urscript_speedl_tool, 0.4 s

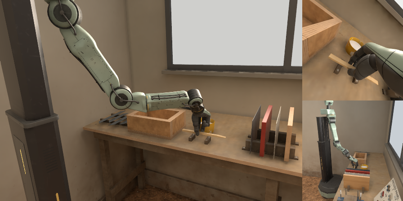R 232 525 1211, -2 100 4, 54 -3 84, 10, tips 19 40 148, 31 69 150, 8 70 150, -13 49 76. Base. Camera 580, -1 27 96, 100 6 0

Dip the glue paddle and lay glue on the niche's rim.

speedl(in_tool([0.054, 0.075, -0.156, -0.07, 0.31, 0.19]), a=5)
rq_move(255)
set_thumb([0.000, 0.000, 0.000])
set_index([0.000, 0.000, 0.000])
set_middle([-0.001, -0.003, 0.000])
set_ring([0.000, 0.001, -0.007])
set_base([0.000, 0.000, 0.000])
